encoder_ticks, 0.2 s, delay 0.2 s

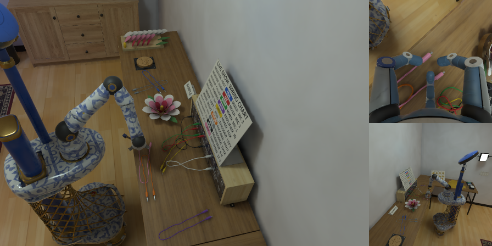R joints -4 49 -37 126 82 63 -106, 422 -38 39, 20 54 -82, 96 6 27, 32, tips 0 -26 133, 20 12 133, -20 11 133. Torso joints 581. Base. Camera 49 -1073 1430, 38 56 -74, 86 -51 5
2002,2605,1622,3480,2985,2767,841,32,0,-26,133,20,12,133,-20,11,133,581,0,0,2048

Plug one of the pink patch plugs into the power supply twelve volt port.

2013,2619,1634,3491,3016,2756,795,21,0,-20,130,13,7,130,-13,8,130,581,0,0,2048
